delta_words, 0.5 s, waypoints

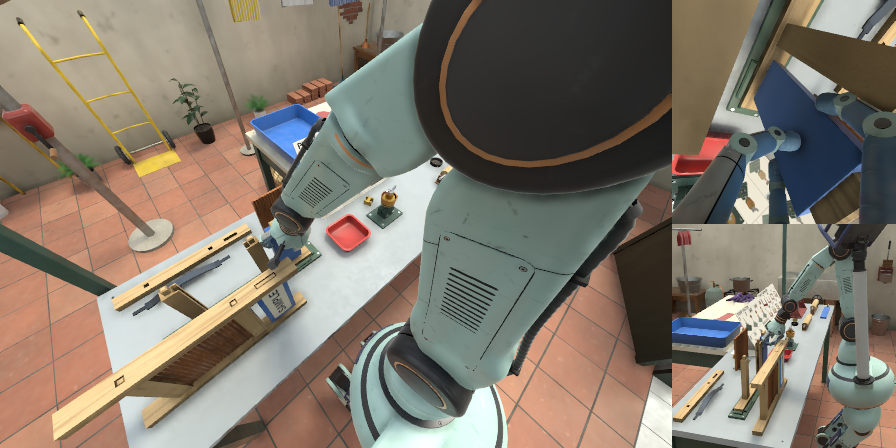R -134 524 353, -28 91 31, -59 -42 69, 53, tips 0 9 136, 45 16 146, -45 15 146. Base. Head -41 52. Camera 1520, 0 79 62, 100 0 0

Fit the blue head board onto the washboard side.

R down 3 near 1 tipnear 1 tipright 1 close 15t500501500i469493493m530493494 B500500500
